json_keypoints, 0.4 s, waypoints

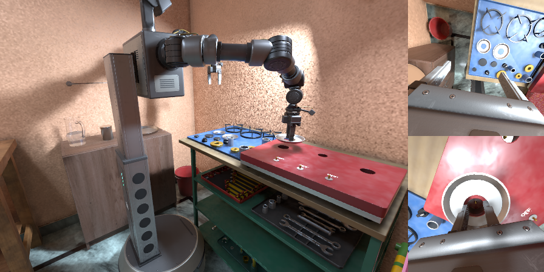R 565 -475 130, 0 0 -100, -64 -77 0, 33. L 584 186 392, 0 0 -100, 0 -100 0, 110. Base. Camera -308 -989 436, 53 79 -30, 83 -56 -2
{"right": {"points": [565.5, -474.9, 249.9, 582.4, -454.4, 129.9, 548.2, -495.2, 129.9]}, "left": {"points": [584.4, 186.1, 512.1, 584.4, 121.0, 392.1, 584.4, 251.0, 392.0]}, "base": [0.0, 0.0, 0.000]}

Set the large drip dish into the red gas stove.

{"right": {"points": [564.8, -474.1, 247.1, 583.0, -452.7, 127.1, 546.6, -495.9, 127.1]}, "left": {"points": [584.2, 186.4, 512.1, 584.2, 121.3, 392.2, 584.1, 251.3, 392.1]}}
